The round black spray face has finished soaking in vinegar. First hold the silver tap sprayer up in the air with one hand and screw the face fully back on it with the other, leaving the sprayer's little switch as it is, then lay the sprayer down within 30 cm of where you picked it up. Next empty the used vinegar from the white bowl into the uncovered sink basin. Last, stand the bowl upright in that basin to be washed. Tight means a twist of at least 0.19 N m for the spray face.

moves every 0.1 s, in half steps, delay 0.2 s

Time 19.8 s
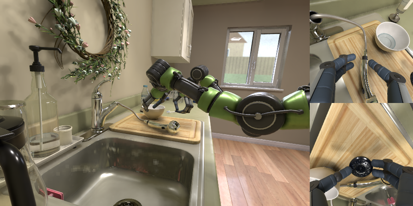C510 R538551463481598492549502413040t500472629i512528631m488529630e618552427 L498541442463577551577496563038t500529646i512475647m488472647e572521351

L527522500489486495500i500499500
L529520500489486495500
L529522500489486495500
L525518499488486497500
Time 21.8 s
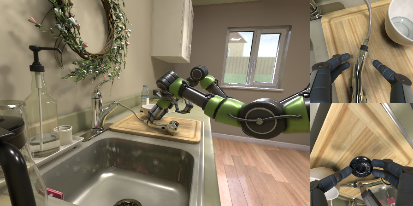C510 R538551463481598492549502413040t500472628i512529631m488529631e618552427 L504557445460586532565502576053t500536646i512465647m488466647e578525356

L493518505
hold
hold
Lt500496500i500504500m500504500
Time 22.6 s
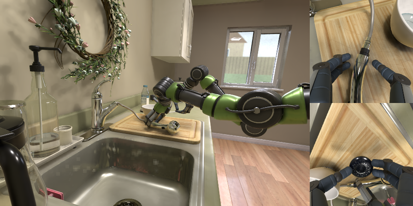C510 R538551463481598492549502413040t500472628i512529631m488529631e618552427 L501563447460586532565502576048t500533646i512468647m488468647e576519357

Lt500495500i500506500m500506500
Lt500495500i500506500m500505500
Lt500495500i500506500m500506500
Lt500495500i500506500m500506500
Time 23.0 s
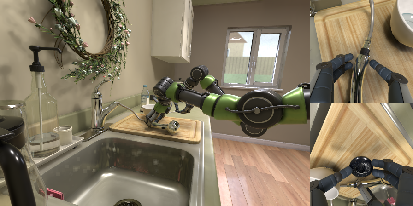C510 R538551463481598492549502413040t500472628i512529631m488529631e618552427 L501563447460586532565502576037t500527646i512474647m488473647e576519357

Lt500495500i500506500m500506500
Lt500499500i500506500m500506500
Lt500494498i500505498m500505498
Lt500481493i500514495m500515495
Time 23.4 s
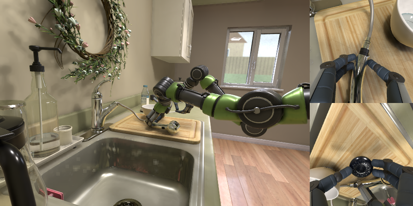C510 R538551463481598492549502413040t500472628i512529631m488529631e618552427 L501562447460586532565502576027t500523646i512480647m488477647e576519357

Lt500469485i500521490m500523490
Lt500467482i500525488m500526489
Lt500468483i500526488m500526489
Lt500471485i500525489m500525490
Lt500477490i500520492m500520492
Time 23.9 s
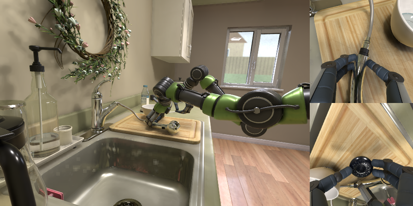C510 R538551463481598492549502413040t500472628i512529631m488529631e618552427 L501563447460586532565502576022t500520644i512481646m488479646e576519357

Lt500475489i500522491m500522492
Lt500478491i500519493m500519493
L503498497t500477490i500521492m500521493
hold
Lt500473487i500523490m500523491
Lt500478491i500519493m500519493
hold
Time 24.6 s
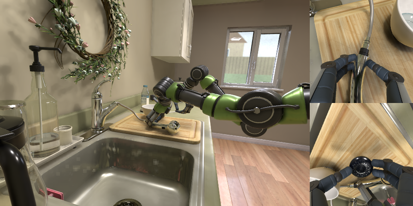C510 R538551463481598492549502413040t500472628i512529631m488529631e618552427 L501563447460586532565502576023t500520645i512481646m488479647e576519357

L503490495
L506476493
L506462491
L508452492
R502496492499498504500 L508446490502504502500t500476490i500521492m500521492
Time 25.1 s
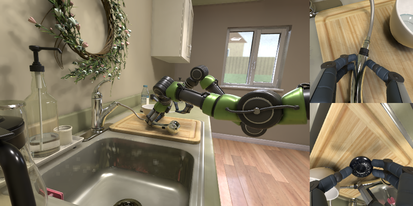C510 R538551464481598492549502413040t500472628i512529631m488529631e618552427 L501561446460586532565502576023t500520645i512481646m488479647e577519357

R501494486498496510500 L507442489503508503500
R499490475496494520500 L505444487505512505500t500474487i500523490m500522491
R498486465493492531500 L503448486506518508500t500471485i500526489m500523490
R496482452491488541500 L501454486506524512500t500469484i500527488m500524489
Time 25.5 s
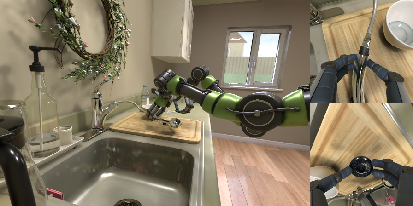C510 R538550462478597491550503414040t500472628i512529631m488529631e619553427 L502553445460585534567502574022t500520645i512481646m488481646e577521357

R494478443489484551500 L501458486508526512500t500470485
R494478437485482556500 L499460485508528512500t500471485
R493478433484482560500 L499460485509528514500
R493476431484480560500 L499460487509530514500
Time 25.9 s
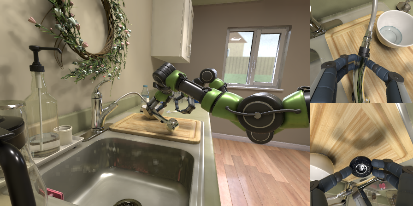C510 R536548455457589484555511417040t500472628i512529631m488529631e625559425 L502546444460581543576504565020t500519644i512481646m488481646e575522355

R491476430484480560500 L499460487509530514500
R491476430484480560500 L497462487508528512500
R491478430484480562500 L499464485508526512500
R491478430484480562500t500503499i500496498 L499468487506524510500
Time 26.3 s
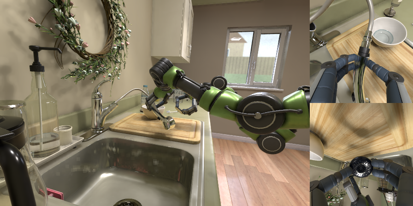C510 R534544444433568471558523422040t500472628i512529631m488529631e636569421 L501539443461575553585507551020t500519644i512481646m488481646e573521353

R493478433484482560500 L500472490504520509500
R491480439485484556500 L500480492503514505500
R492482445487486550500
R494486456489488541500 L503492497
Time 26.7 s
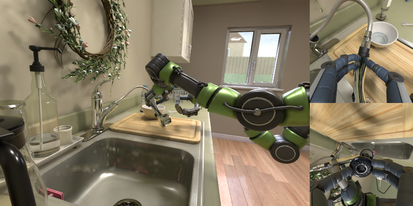C510 R531540432418540458556537426040t500472628i512529631m488529631e648576416 L500535441465571561591511540020t500519644i512481646m488481646e571519351

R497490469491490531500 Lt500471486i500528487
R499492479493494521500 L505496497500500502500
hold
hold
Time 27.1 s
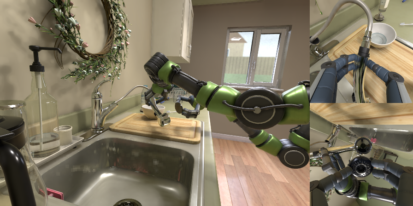C510 R530537425415518451552544427040t500472628i512529631m488529631e655580412 L500534441466571562592511538020t500519644i512481646m488481646e570517351

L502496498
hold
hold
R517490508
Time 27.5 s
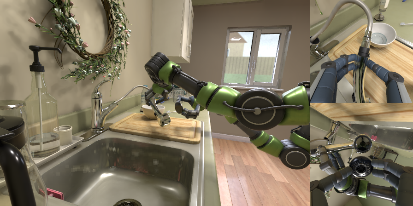C510 R530537424415515450551545427040t500472628i512529631m488529631e656580411 L500534441465571562592511538020t500519644i512481646m488481646e571518351

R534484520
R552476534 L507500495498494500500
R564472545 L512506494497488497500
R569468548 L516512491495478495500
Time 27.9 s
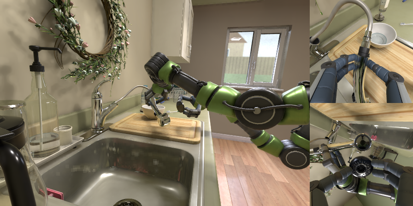C510 R533535426415515450551545427040t500472628i512529631m488529631e656580412 L500534441465571562592511539020t500519644i512481646m488481646e571518351

R569468548 L519518490494472492500
R561472540 L521520488492466492500
R546478531 L521522488492464492500
R529486517 L523522489490462490500
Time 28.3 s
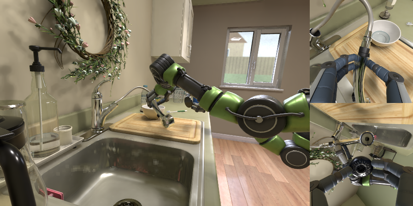C510 R543531435415515450551545427040t500472628i512529631m488529631e660581414 L502536440460574555586510549020t500519644i512481646m488481646e573523351

R515492507 L521524488490462490500
L523528489490462488500
L523530489489464487500
L523536489487466483500
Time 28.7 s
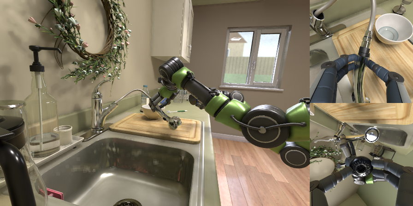C510 R548529438415515450551545427040t500472628i512529631m488529631e662581415 L505541438454579542575508566020t500519644i512481646m488481646e578530352

L523540489488470479500
L523544489489474477500
L523546489489478475500
L521542490489482475500
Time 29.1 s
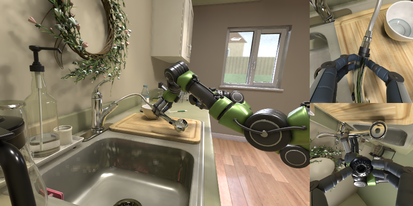C510 R548529438415515450551545427040t500472628i512529631m488529631e662581415 L509548437456585527562507578020t500519644i512481646m488481646e581533354

L516538491489486475500
L512534494491490475500
L509530496491494475500
L507528497491498475500
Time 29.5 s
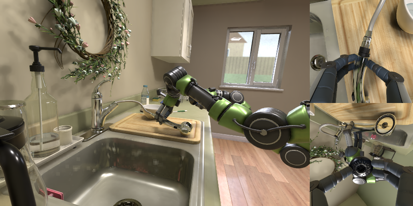C510 R548529438415515450551545427040t500472628i512529631m488529631e662581415 L512555435466592518554504584020t500519644i512481646m488481646e581533355

L504528499491500475500
L502524498493500478500
L504518499496500481500t500472487i500528486
L505510497
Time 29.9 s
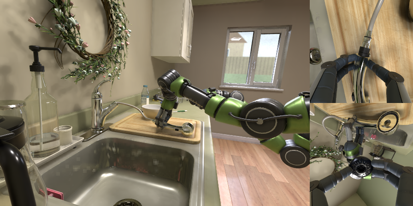C510 R548529438415515450551545427040t500472628i512529631m488529631e662581415 L513561435479597512554501584020t500519644i512481646m488481646e579526356

R503498497 Lt500478491i500522491m500519493
L503500497t500492497i500508498m500506498
Lt500500499i500499500m500499500
Lt500502500i500498500m500498500
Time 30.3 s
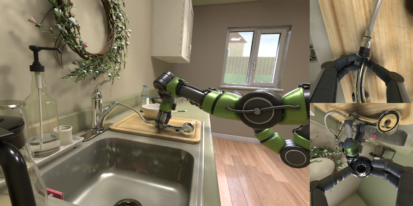C510 R548529438415515450551545427040t500472628i512529631m488529631e662581415 L513563436486598511554498584021t500520644i512482646m488482646e576519357

Lt500502500i500497500m500497500
Lt500503500i500496500m500496500
Lt500510500i500489500m500489500
Lt500512501i500491500m500489500
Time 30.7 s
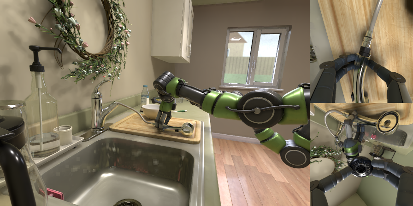C510 R548529438415515450551545427040t500472628i512529631m488529631e662581415 L513563436486598511554498584027t500523644i512479647m488478646e576519357

Lt500507501m500493500
Lm500498500
hold
hold
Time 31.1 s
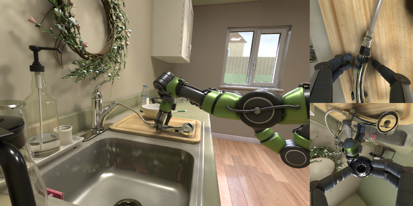C510 R548529438415515450551545427040t500472628i512529631m488529631e662581415 L513563436486598511553498585046t500532645i512469647m488469647e576519357

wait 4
L503498495
L510496492500502502500
L520494486499504504500
L525492481501504506500
L527490481
L520492484
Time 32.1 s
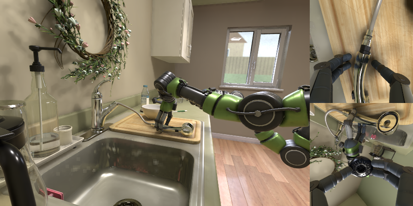C510 R548529438415515450551545427040t500472628i512529631m488529631e662581415 L514563435485598511554499584046t500532645i512469647m488469647e577522357

L510494490500502502500
L505498495
hold
hold
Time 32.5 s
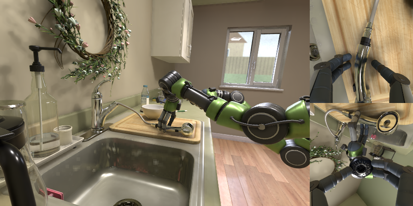C510 R548529438415515450551545427040t500472628i512529631m488529631e662581415 L517562433483598512555500583046t500532645i512469647m488469647e580529355

hold
L501496494507498495500t500496500i500504500m500504500
L499496494514498491500t500492498i500506499m500506499
L498498491519496488500t500497500i500503500m500503500
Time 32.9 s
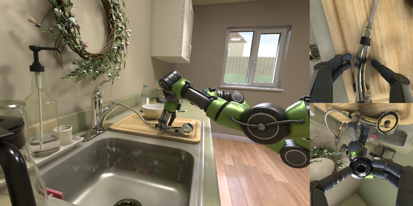C510 R548529438415515450551545427040t500472628i512529631m488529631e662581415 L518562433483598511556500583046t500532645i512469647m488469647e580529355

L498498491519498488500t500491498i500508499m500507499
L499498494514498491500t500501501i500500501m500500501
hold
Li500497500
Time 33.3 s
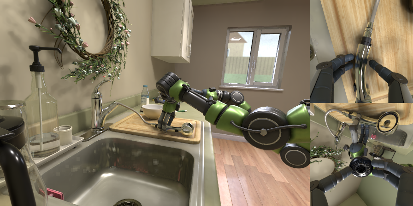C510 R548529438415515450551545427040t500472628i512529631m488529631e662581415 L517562432489597521554489583033t500525644i512475646m488475646e579531352

Lt500497501i500505500m500504500
Lm500506500
Lt500495500
Lt500494500i500505500m500506500
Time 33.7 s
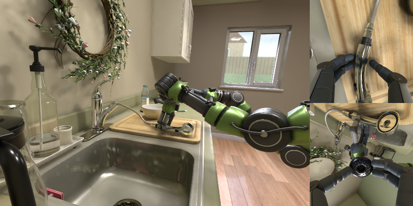C510 R548529438415515450551545427040t500472628i512529631m488529631e662581415 L517562432490597523554486583033t500526646i512476647m488475647e578532351

Lt500494500i500506500m500506500
Lt500499500m500503500
Lt500493497i500505498m500506498
Lt500480491i500514494m500515494
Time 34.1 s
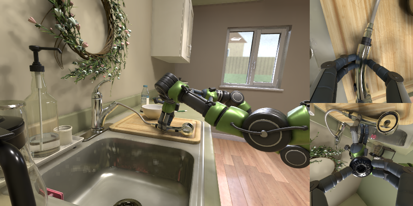C510 R548529438415515450551545427040t500472628i512529631m488529631e662581415 L517562432490597523554486583024t500521646i512481647m488480647e578532351

Lt500469483i500522489m500524489
Lt500467482i500525488m500526488
Lt500469483m500526488
Lt500470484
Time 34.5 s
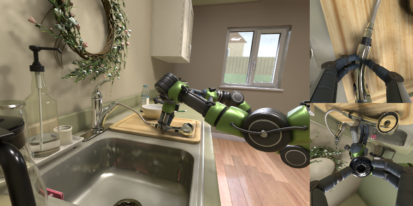C510 R548529438415515450551545427040t500472628i512529631m488529631e662581415 L517562432490597523554486583021t500519644i512482646m488481647e578532351

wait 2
L501492496501498506500
L503486495503498513500
L504478493507496522500
L504472491508494528500
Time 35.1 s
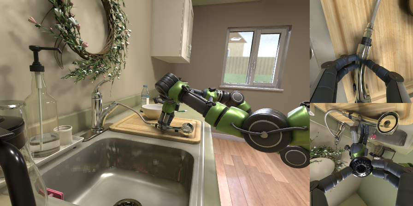C510 R548529438415515450551545427040t500472628i512529631m488529631e662581415 L517561432488597523553487584020t500519644i512482646m488481647e578533351

L504468491509494533500
L504464491511494535500
L506460493512498536500
L506458493512502536500
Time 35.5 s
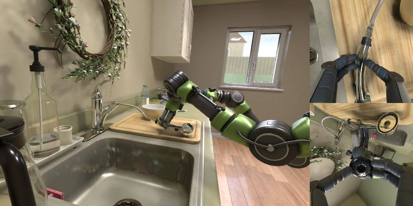C510 R548529438415515450551545427040t500472628i512529631m488529631e662581415 L517557431472592527553492584020t500519644i512482646m488481647e583540350

L501456494514508536500
L497454495513512534500
L484452496513520525500
L474450498511528517500
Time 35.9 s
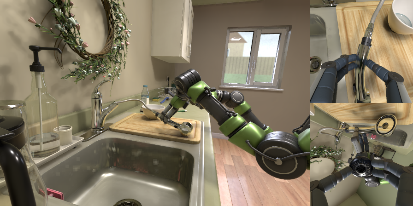C510 R548529438415515450551545427040t500472628i512529631m488529631e662581415 L517551431455582534556496583020t500519644i512482646m488481647e588548347

L464448498508536510500
R499500496 L462450498505538507500
R486504489502498498500 L460450497505540505500t500470485m500527487
R474510480504498499500 L462450498505540505500
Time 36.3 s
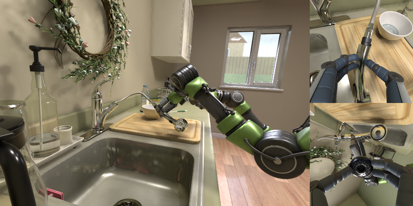C510 R548529438415515450551545427040t500472628i512529631m488529631e662581415 L512543431453576546569498572020t500519644i512482646m488481647e585547346

R460514470504498499500 L461448499505540503500
R453516465504498499500 L460450497505540503500
R449518462505498497500 L464452498505536503500
R449518462505498497500 L468456497505532503500
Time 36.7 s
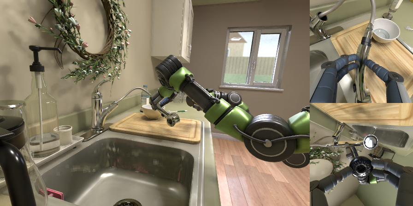C510 R543531435415516449552546428040t500472628i512529631m488529631e660581415 L506535432463573558584499555020t500519644i512482646m488481647e576535345

R449520462505498497500 L476464499505526503500
R451518464505498497500 L482472498503520503500
R456516466504498499500
R463514471504498499500 L498490498
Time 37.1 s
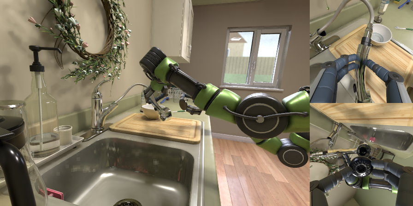C510 R534534429416519448554547430040t500472628i512529631m488529631e656580414 L500529432473571565592499539020t500519644i512482646m488481647e568521345

R476508480
hold
hold
hold
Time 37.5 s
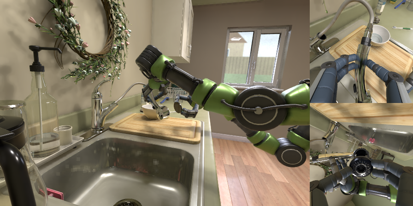C510 R528537425417520448555548431040t500472628i512529631m488529631e653579413 L499528432475570567593499536020t500519644i512482646m488481647e566516345

hold
hold
hold
L504496499500502500500
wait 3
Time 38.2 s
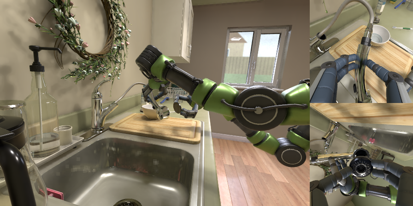C510 R528537425417521448555548431040t500472628i512529631m488529631e652579413 L499527432476570567594499535020t500519644i512482646m488481647e566516345

R486504489500498500500
R470508479498498500500
R456512470
R450514466496498501500
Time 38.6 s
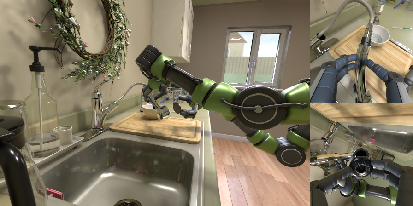C510 R527537424417521448555548432040t500472628i512529631m488529631e652578413 L499527432476571567594499535020t500519644i512482646m488481646e566516345

R457510472
R468508476
R477504483
R483504486
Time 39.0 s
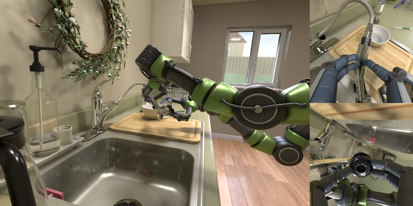C510 R519540419418519446556546431040t500472628i512529631m488529631e648577412 L499527432476571567594499535020t500519644i512482646m488481646e566516345

R485502486500502502500
R486502489496504499500
R490502490478508489500 Lt500471486i500526488m500527487
R494500490458512476500
